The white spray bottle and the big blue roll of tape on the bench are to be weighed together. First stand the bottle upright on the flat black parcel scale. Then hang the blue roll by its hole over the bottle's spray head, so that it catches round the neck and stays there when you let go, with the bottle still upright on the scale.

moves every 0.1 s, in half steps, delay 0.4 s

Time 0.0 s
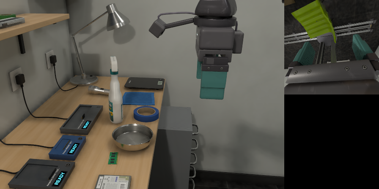C523 R530545369500600500513500599094e552496357

hold
B500498500
B500494501
B500489502
B500483503
B500477504
B500471505
B499465506
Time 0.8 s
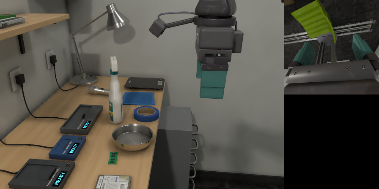C523 R530545371500600500513500599094e552496359

B499461507
B499456507
B499452508
B499447509
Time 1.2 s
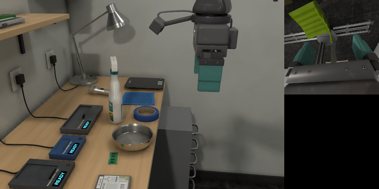C523 R530545379500600500512500599094e552496366

B498443510
B497439510
B496436511
B496433512
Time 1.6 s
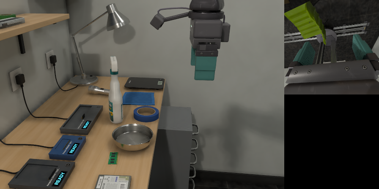C523 R532545398500600500509500600094e554496387

B496432512
B494429512
B493427512
B493426512
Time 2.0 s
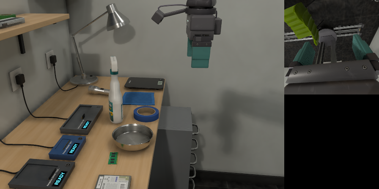C523 R533545417500600500506500600094e555496404

B492425513
B492426513
B491427512
B490427512
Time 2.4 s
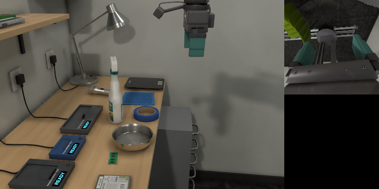C523 R536545446500600500502500600094e558496436

B490429512
B489431512
B489433512
B489435511
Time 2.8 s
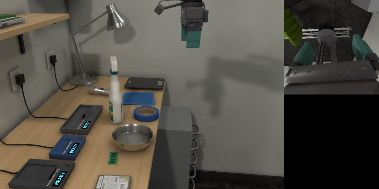C523 R537545469500600500499500600094e560496457

B489439511
B489442510
B489446509
B489449509
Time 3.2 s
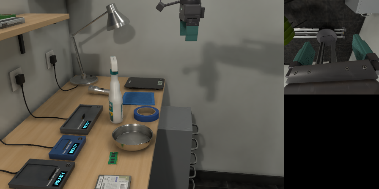C523 R540545497500600500495500600094e564496488

B490454508
B491459507
B492464506
B493469506
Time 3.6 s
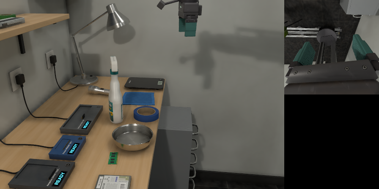C523 R542545514500600500492500600094e565496504

B494474505
B495480503
B496486502
B498492502
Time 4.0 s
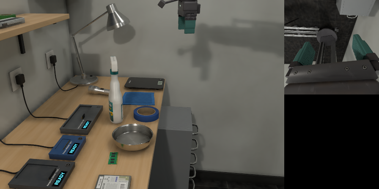C523 R543545530500600500490500599094e567496523

hold
hold
hold
hold
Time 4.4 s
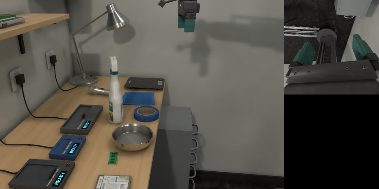C523 R544545535500600500489500599094e568496528

hold
hold
hold
hold
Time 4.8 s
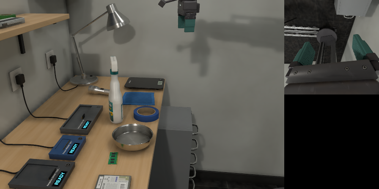C523 R544545535500600500489500599094e568496528

R500504500
R500510500e500510500
R500520500e500520500
R500528500e500528500
R500538500e500538500
R500544500e500544500
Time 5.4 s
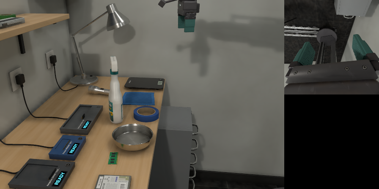C523 R544545535500600500489500599094e568497528

R500552500e500546500
R500558500e500548500
R500564500e500550500
R500564500e500550500
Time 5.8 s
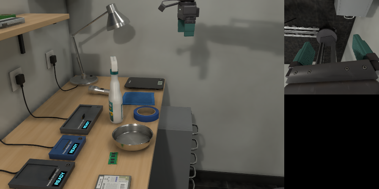C523 R544550535500600500489500599094e568501528

R500564500e500550500
R500562500e500550500
R500562500e500550500
R500564500e500548500
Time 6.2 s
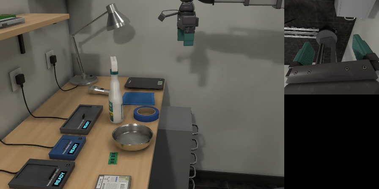C523 R544561535500600500489500599094e568514529

R500564500e500548500
R500564500e500550500
R500562500e500550500
R500562500e500550500
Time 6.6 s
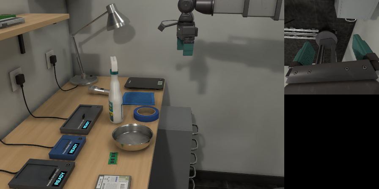C523 R544571535500600500489500599094e568524529

R500562500e500550500
R500562500e500548500
R500562500e500548500
R500564500e500550500
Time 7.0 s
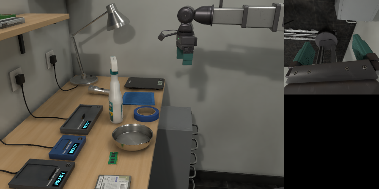C523 R544580535500600500489500599094e568531529

R500562500e500548500
R500562500e500550500
R500562500e500550500
R500562500e500548500
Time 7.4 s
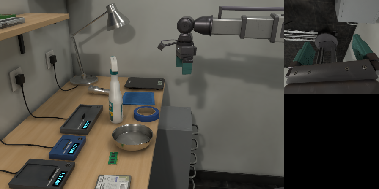C523 R544591535500600500489500599094e568544529

R500564500e500548500
R500564500e500548500
R500562500e500548500
R500564500e500548500
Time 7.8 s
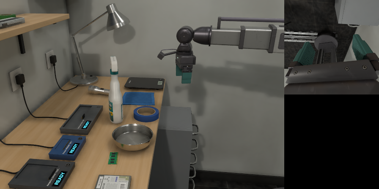C523 R544600535500600500489500599094e568551529

R500562500e500548500
R500562500e500550500
R500560500e500548500
R500556500e500550500
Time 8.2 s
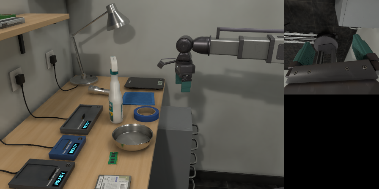C523 R544611535500600500489500599094e568564529

R500548500e500548500
R500538500e500538500
R500524500e500524500
R500512500e500512500
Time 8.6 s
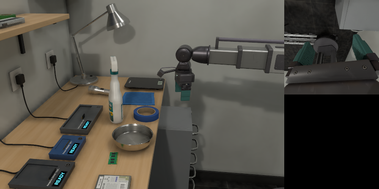C523 R544620535500600500489500599094e568571529

hold
hold
hold
R490500497499500510460
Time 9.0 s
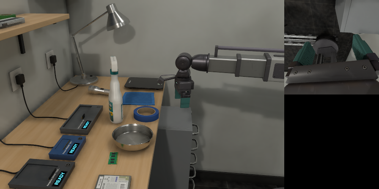C523 R544628535500600500489500599094e568579529

R480498494498500520460
R473496492496498530460
R467492489495498536500
R463486489495498540500
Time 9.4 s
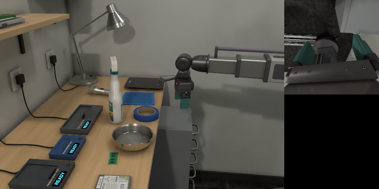C523 R543628535498600500489500599094e568579528

R463482489495498542460
R463476489495498542468
R463472489495498542500
R463466489495498544500
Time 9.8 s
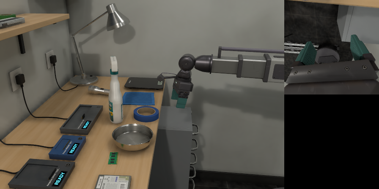C523 R538627533480598497488500599081e572579528

R465462489495500542500
R465458487495500542500
R463456489495498542500
R461450489493498542500
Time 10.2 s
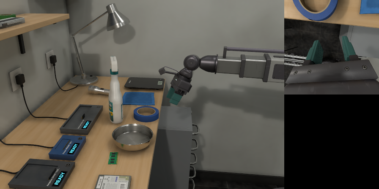C523 R531622531454588494486500599045e577579527

R461446489493498542500
R461444487493498542500
R459440487495498542500
R455438488495498544500
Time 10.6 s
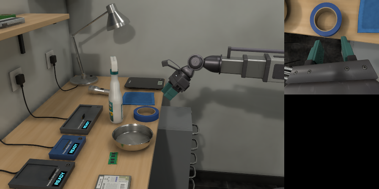C523 R524615529432572490486500599044e581579527

R451436488493498542500
R443434485493498542500
R433436483493498540500
R417450481496498530500
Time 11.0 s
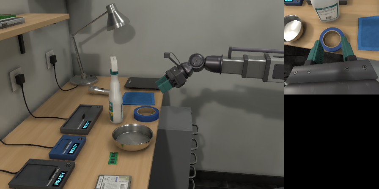C523 R516604526415551487484500599044e581579526

R409470483497500518500
R419486484
R441494487500500504500
R468496493
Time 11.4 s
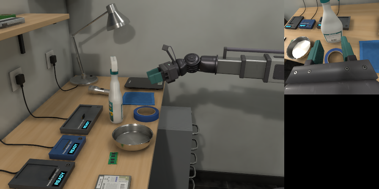C523 R502591523404525484483500599044e573579525

hold
hold
hold
hold
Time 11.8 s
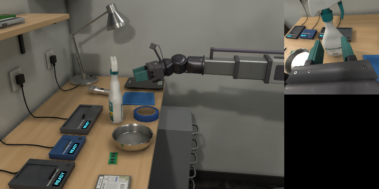C523 R490590521404521484483500599044e562579524

R484500495500500500497
R469502491
R451502486500500498500
R445502484
R443502485
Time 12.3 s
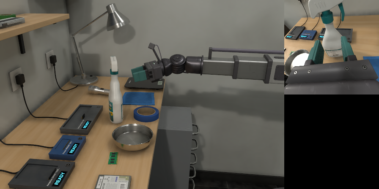C523 R489589521404521484483500599044e561579523

R445502488
R449500490
R455500490
R464500493
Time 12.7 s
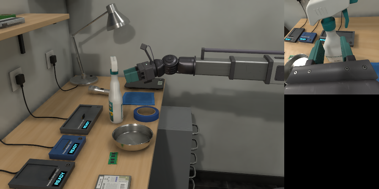C523 R478590518404521484483500599041e550579521

R474500496
R486500499
hold
R500500500500500500491
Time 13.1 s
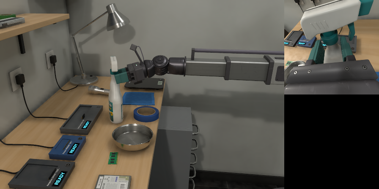C523 R470590516404522484483500599041e543579520

hold
hold
hold
R500500500500500500491
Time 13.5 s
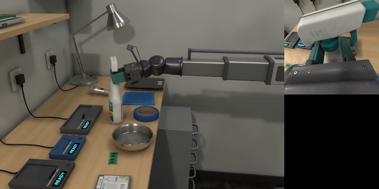C523 R467590516404522484483500599041e539579520

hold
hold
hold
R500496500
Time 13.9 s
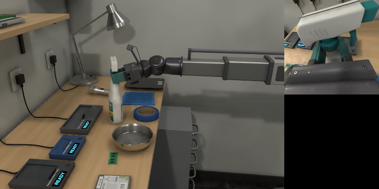C523 R467590516404522484483500599034e539579520

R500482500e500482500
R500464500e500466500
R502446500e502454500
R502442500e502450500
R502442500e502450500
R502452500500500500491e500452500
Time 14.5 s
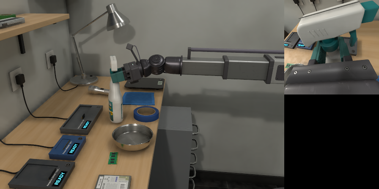C523 R467588516404522484483500599033e539578520

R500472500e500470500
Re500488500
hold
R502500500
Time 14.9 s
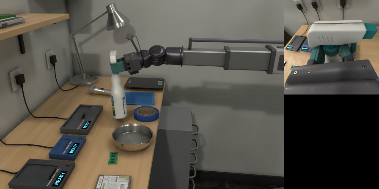C523 R467578516404521484483500599037e539569520

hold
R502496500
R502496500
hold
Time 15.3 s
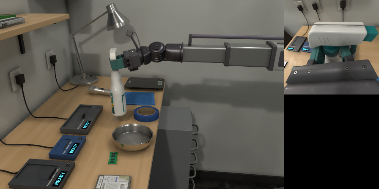C523 R467576516404521484483499599037e539565520

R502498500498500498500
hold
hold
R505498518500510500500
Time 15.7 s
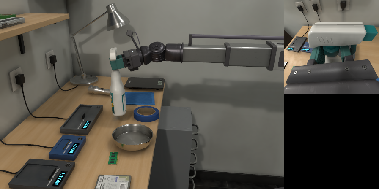C523 R467575516404521484483499599036e539565520

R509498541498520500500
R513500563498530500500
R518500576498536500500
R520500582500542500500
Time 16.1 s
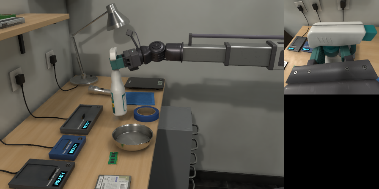C523 R467575516404522484484500599036e539564520

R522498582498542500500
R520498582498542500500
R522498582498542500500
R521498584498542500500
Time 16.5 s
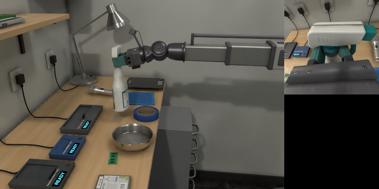C523 R470575529403522504504500600036e542564522

R523498584498542500500
R523498584498542500500
R523498584498544500500
R524500580498542502500
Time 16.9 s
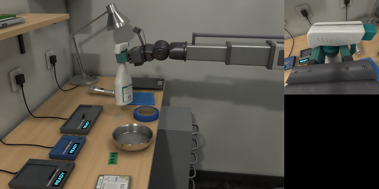C523 R474575547409522534535500594035e543564525

R526500582500542502500
R526500582500542500500
R526500582498544500500
R526500580498544500500
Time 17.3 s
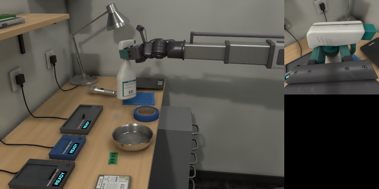C523 R478575561420522555557500582035e542564528

R526500578498542500500
R528500578498542500500
R528500580498542500500
R526500578498542500500
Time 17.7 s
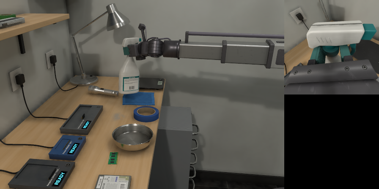C523 R483575579441521578580500560035e536565535

R526500578498542500500
R528500578498544500500
R528498576498544500500
R528500574498542502500
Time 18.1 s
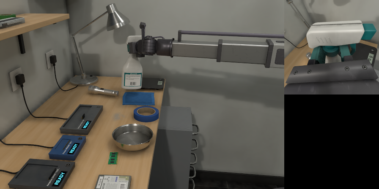C523 R488575594464522591593500537035e530565543

R528500576500542502500
R526500574500542500500
R524500572500542500500
R521500560500534500500
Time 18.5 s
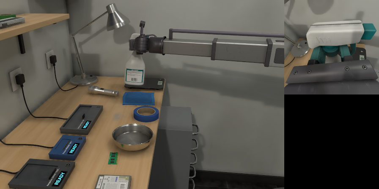C523 R493575610491522597600500509035e521564554

R517500543500526502500
R510500523
R504500506498506502500
hold
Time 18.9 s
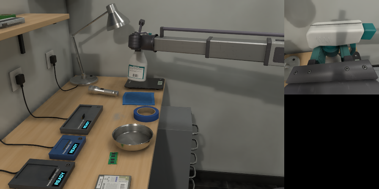C523 R498575624517522596598500482034e513564567

hold
R500498500502500500500
hold
hold
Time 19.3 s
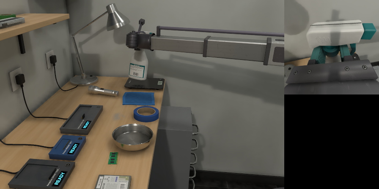C523 R499575627523522595597500476034e511564570

R502504498e500510498
R502518498e500522498
R500536498e500536500
R500546500500500502500e500546500
